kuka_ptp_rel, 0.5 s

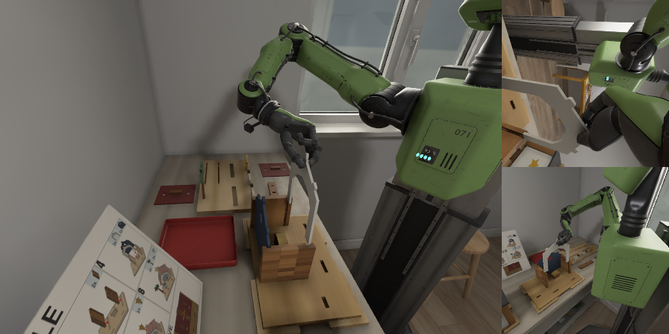R joints -17 118 119 66 -2, 360 -183 292, 39 77 -51, -89 45 -1, 2, tips 15 38 124, 24 55 125, 6 55 126, -10 41 59. Torso joints 697. Base. Camera 742 95 536, -54 -68 -50, -79 61 4

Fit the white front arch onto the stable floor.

PTP_REL {A1 -0.87, A2 2.83, A3 1.28, A4 -2.13, A5 -0.58}
GRIP(0.6)
